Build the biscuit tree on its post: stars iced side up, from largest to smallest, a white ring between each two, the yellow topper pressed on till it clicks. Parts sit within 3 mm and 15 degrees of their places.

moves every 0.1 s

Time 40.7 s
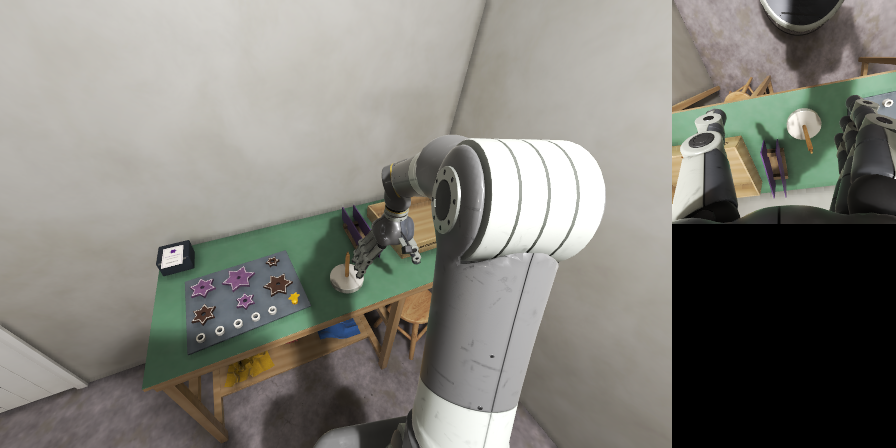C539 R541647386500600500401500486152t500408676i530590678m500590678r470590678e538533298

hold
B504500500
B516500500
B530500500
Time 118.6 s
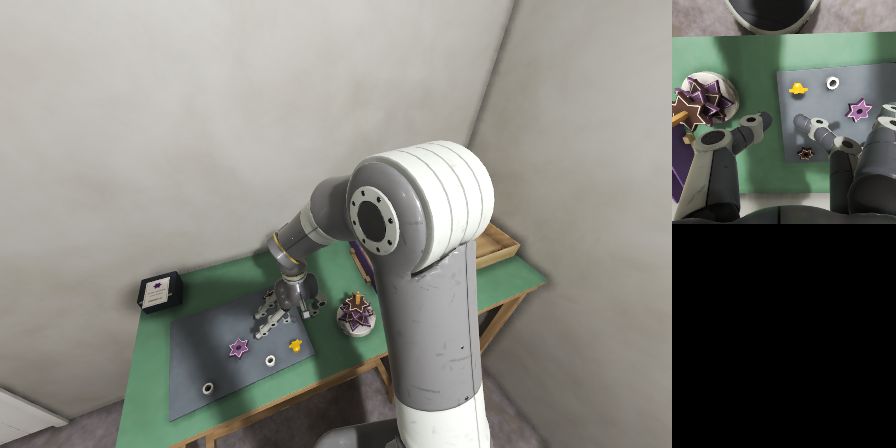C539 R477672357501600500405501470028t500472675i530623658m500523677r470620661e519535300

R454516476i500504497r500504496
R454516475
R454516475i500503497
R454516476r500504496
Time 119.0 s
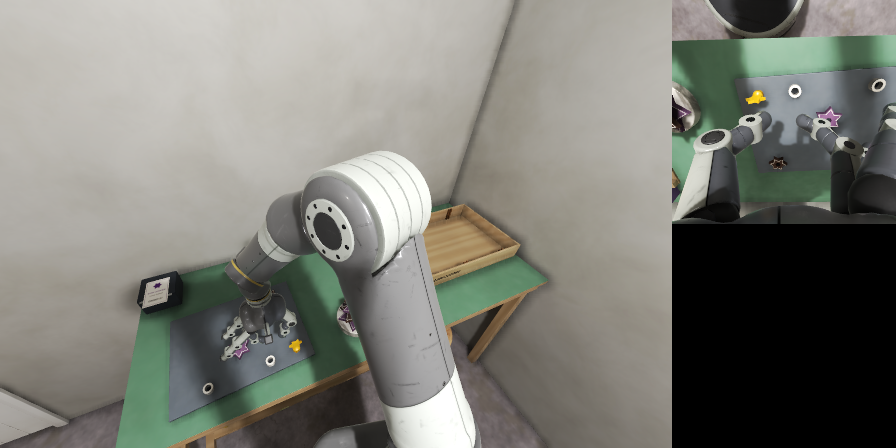C539 R454680345501600500405501469033t500471676i530625657m500527678r470621660e508540303

R454517476e469513501
R454516476
R454516476
R455516476
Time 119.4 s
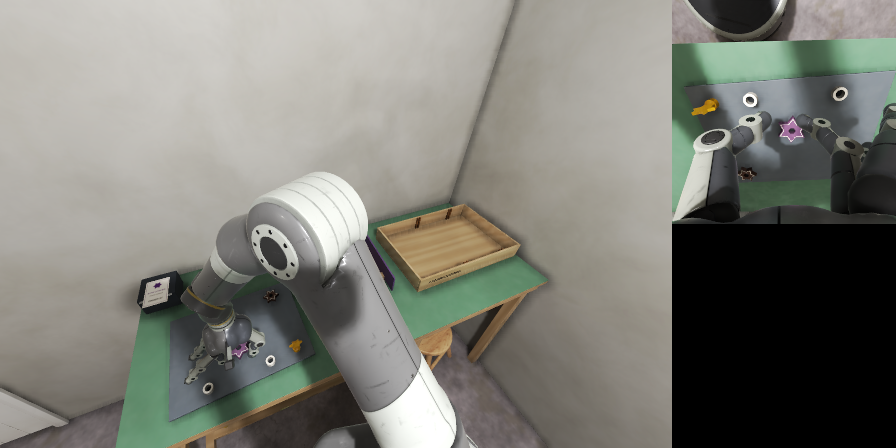C539 R433688334501600500405501470033t500471676i530625657m500527678r470622660e493546304

R455517476
R456517477
R464518481
R474518487
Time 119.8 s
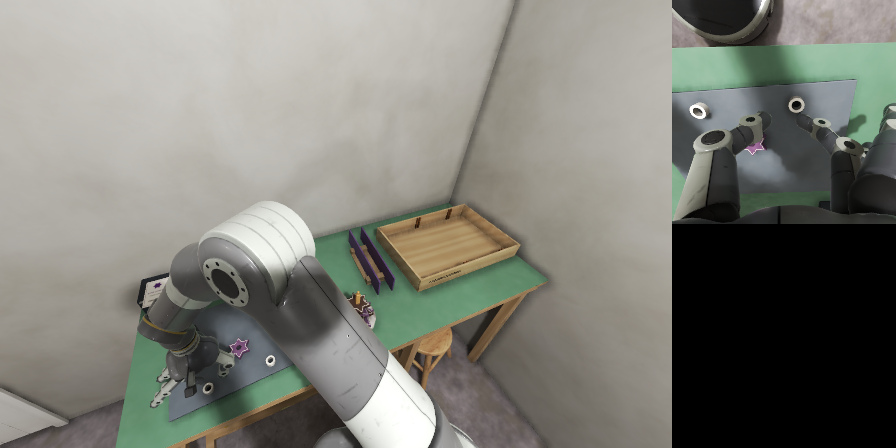C539 R415696324501600500405501470033t500471676i530625657m500527678r470622660e479555303

R487511494
hold
R501499500
hold
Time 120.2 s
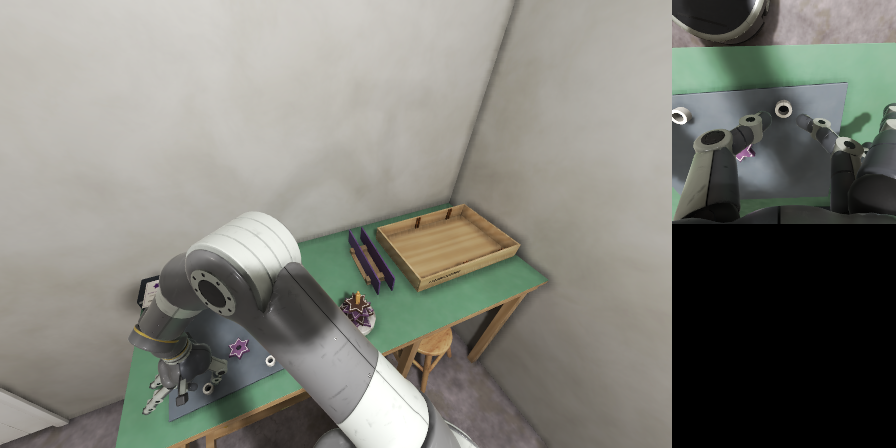C539 R411698322500600500405500469033t500471676i530625657m500527678r470622660e476558303

R500501500
R500507500
R500514500
R500517500
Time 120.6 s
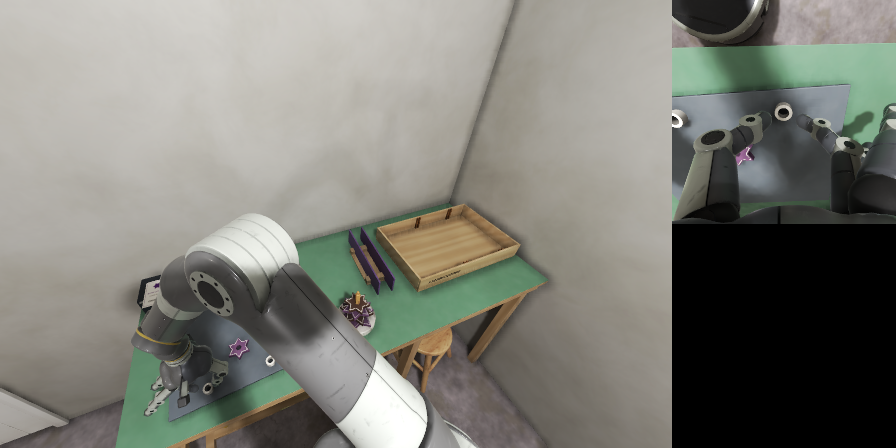C539 R411702322500600500405500469033t500471676i530625657m500527678r470622660e475560304

R500515500t500505500m500496500r500503497
R501509500m500490500
R501504500t500506500m500494500
R500502500t500505500m500495500
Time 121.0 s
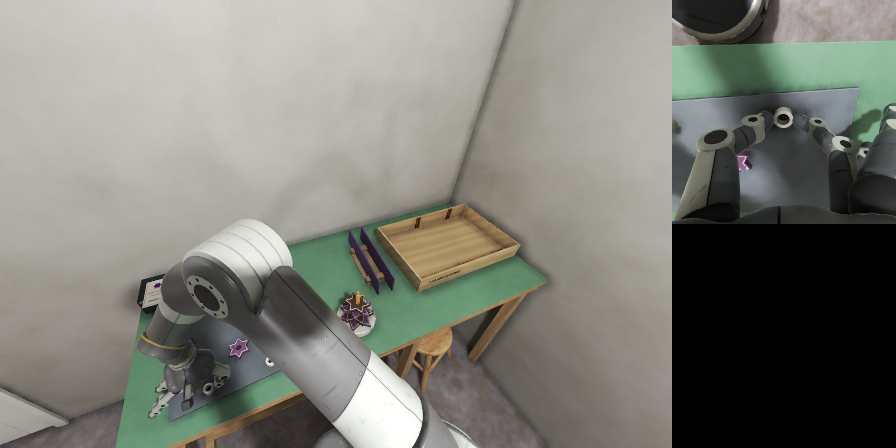C539 R411706323500600500405500469024t500474676i530625657m500522678r470621661e473562304

Rt500503499i500499501m500498499
Rt500505498i500494505m500493497r500501499
Rt500506498i500493506m500492497r500496503
Ri500493506m500492497r500493505
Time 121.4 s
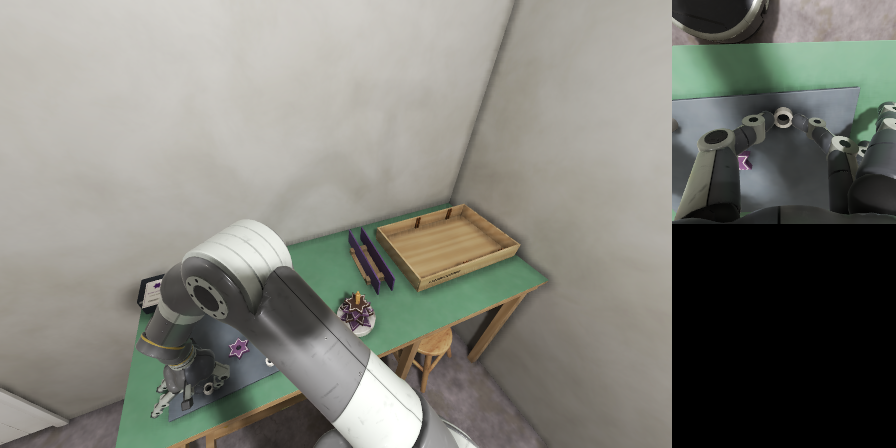C539 R411706323501600500405501469022t500475676i530620661m500521678r470616664e473562304

Ri500492506r500494505
R500501499i500492506r500497502
R500498499i500492506m500493498
R500492500i500492505r500500499
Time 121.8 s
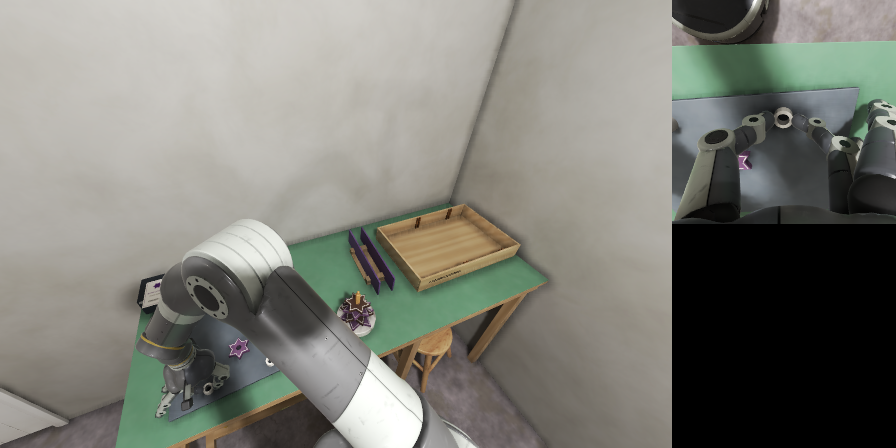C539 R411705322501600500405500469022t500475676i530611668m500521677r470608671e473562304

R502481501t500506498i500492505
R506471502
R516463508i500493504r500504497
R527462515
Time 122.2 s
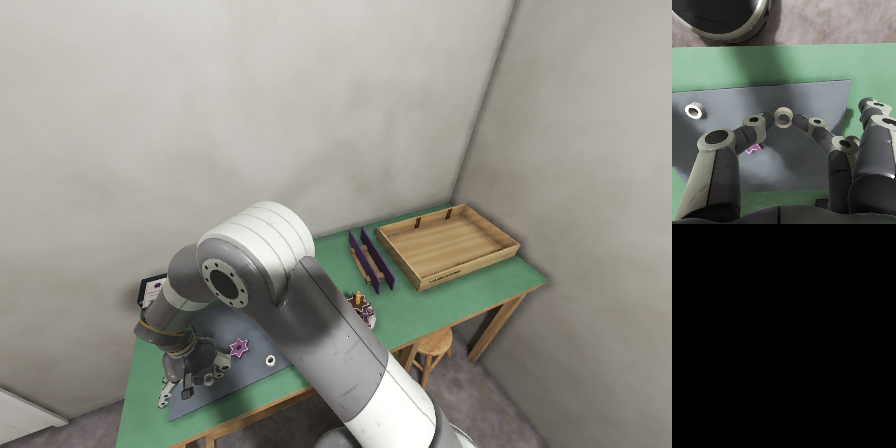C539 R415694324500600500405500469022t500475676i530604672m500521678r470604673e481554303

R537468520
R542475522
R545482523i500498501m500492498
R547487524
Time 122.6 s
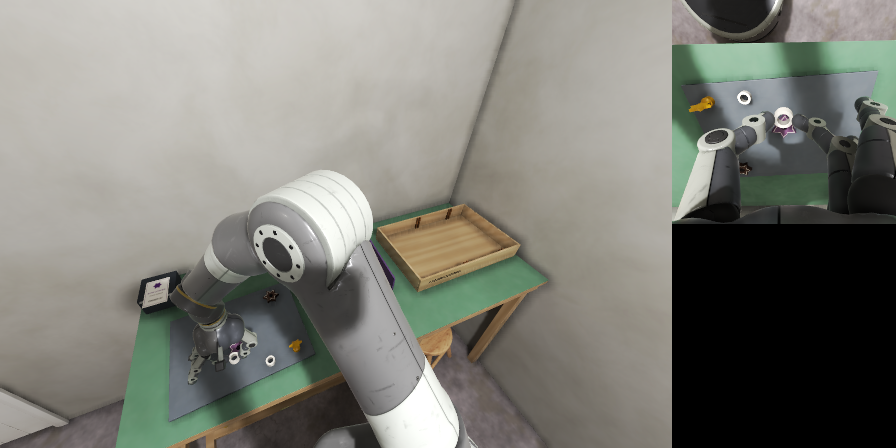C539 R435682335499600500405499469022t500475676i530600674m500521678r470604673e496544302

R548489525
R548490525
R548491525
R547491525
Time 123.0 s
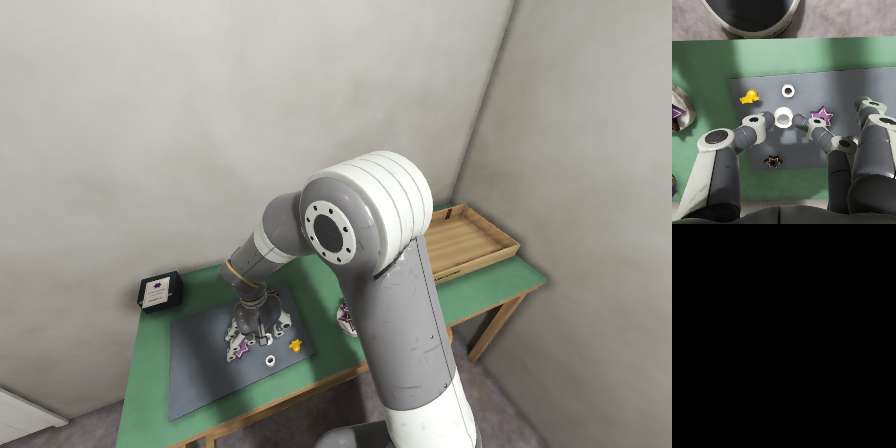C539 R456677346499600500405499469022t500475676i530599675m500521678r470604673e509538302

R547490525e521492495
R547490525e519493494
R547490525
R548490525
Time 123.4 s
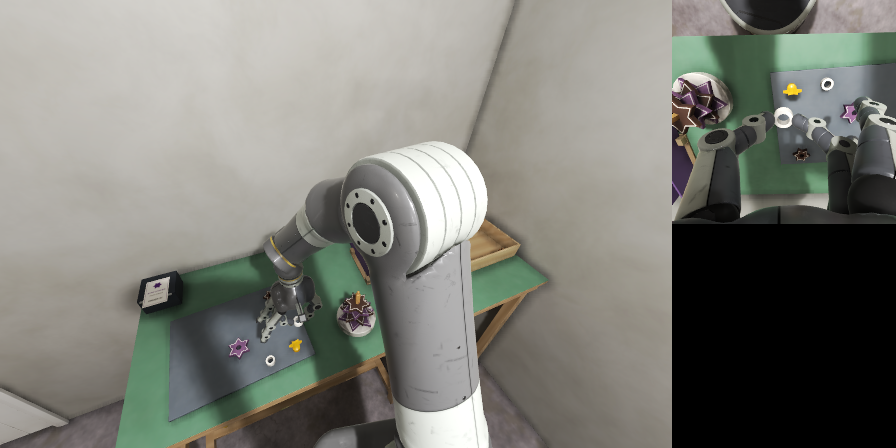C539 R477673357499600500405499469022t500475676i530599675m500521678r470604673e519535300

R548491525
R547491525
R547491525
R547490525
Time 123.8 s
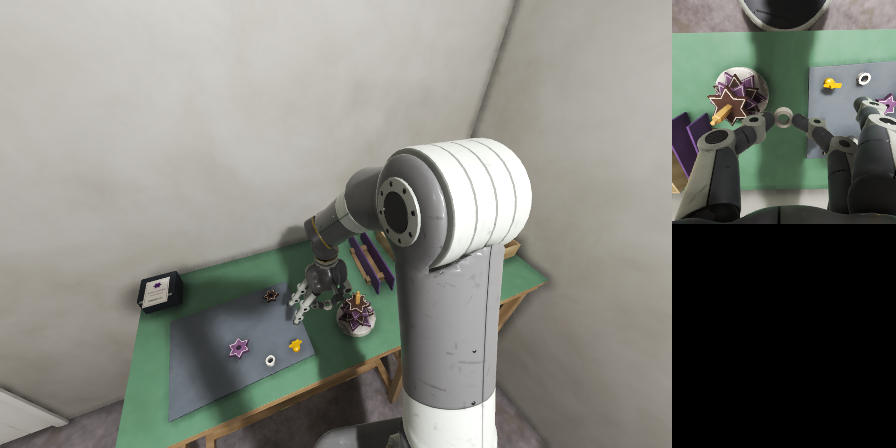C539 R499668368500600500405499469022t500475676i530599675m500521678r470604673e527534299

R547490525
R546491523
R540492521
R531494516
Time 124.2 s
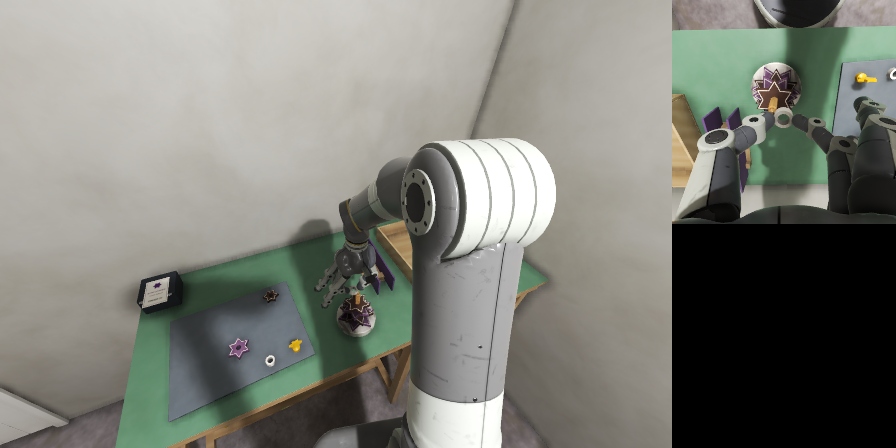C539 R517664378500600500405500469022t500475676i530599675m500521678r470604673e532534301

R517496509
hold
hold
hold
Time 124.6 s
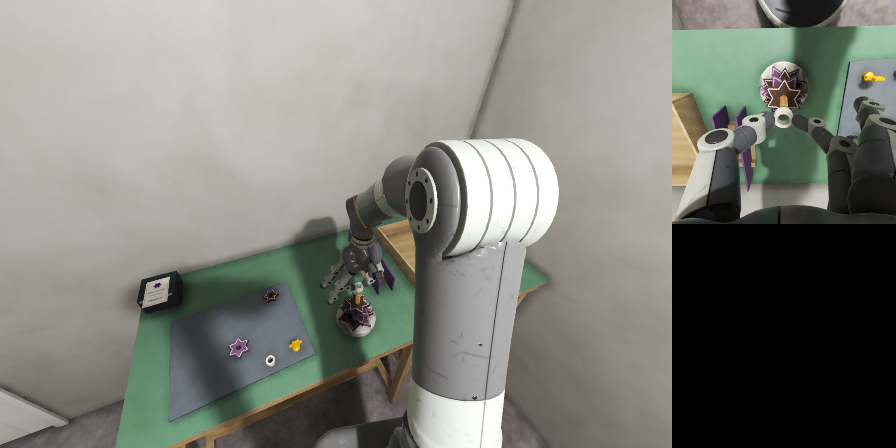C539 R520664379500600500405500469022t500475676i530599675m500521678r470604673e534534302

R500506500
R500512501
R499513501
R500510500
